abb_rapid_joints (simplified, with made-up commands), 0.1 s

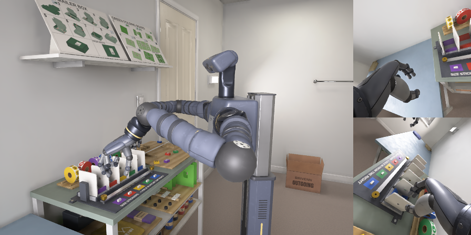R joints 87 61 -84 116 93 -54 -10, 488 -164 140, 7 1 -100, 45 89 4, 26, tips 15 26 125, 24 68 126, 6 68 126, -10 40 66, -21 39 59. L joints 70 78 -54 125 69 -79 45, 478 330 193, 0 0 -100, -100 0 0, 38, tips 15 -20 124, 24 -73 125, 6 -73 125, -10 -40 66, -22 -39 59. Torso joints 681. Base. Camera 300 1069 492, -2 -99 -16, -100 2 0
T_ROB_R: MoveAbsJ [87.1,61.5,-84.5,116.2,93.1,-54.1,-10.3], v10, fine, tool0;
T_ROB_R: g_MoveTo 26.3;
T_ROB_R: Set_thumb [15.0,26.5,125.1];
T_ROB_R: Set_index [23.8,67.7,125.7];
T_ROB_R: Set_middle [6.1,67.9,125.7];
T_ROB_R: Set_ring [-9.8,40.2,66.0];
T_ROB_R: Set_little [-21.2,39.1,59.2];
T_ROB_L: MoveAbsJ [69.8,78.5,-54.3,125.0,69.5,-78.8,44.9], v10, fine, tool0;
T_ROB_L: g_MoveTo 38.2;
T_ROB_L: Set_thumb [15.2,-19.9,124.2];
T_ROB_L: Set_index [23.7,-73.0,125.3];
T_ROB_L: Set_middle [6.3,-73.3,125.3];
T_ROB_L: Set_ring [-10.0,-40.2,66.1];
T_ROB_L: Set_little [-21.8,-38.8,59.3];
Set_torso [680.9];
Set_base [0.0,0.0,0.0];

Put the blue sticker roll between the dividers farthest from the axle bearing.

T_ROB_R: MoveAbsJ [88.2,60.7,-84.9,116.3,85.9,-54.1,0.6], v80, fine, tool0;
T_ROB_R: g_MoveTo 68.8;
T_ROB_R: Set_thumb [15.0,2.5,124.1];
T_ROB_R: Set_index [23.8,91.7,124.8];
T_ROB_R: Set_middle [6.1,91.8,124.7];
T_ROB_R: Set_ring [-9.9,40.3,65.8];
T_ROB_R: Set_little [-20.8,39.1,59.2];
T_ROB_L: g_MoveTo 38.5;
T_ROB_L: Set_thumb [14.9,-19.4,124.2];
T_ROB_L: Set_index [24.1,-73.4,125.8];
T_ROB_L: Set_middle [6.2,-72.9,125.4];
T_ROB_L: Set_ring [-10.0,-40.2,66.2];
T_ROB_L: Set_little [-21.1,-39.3,58.5];
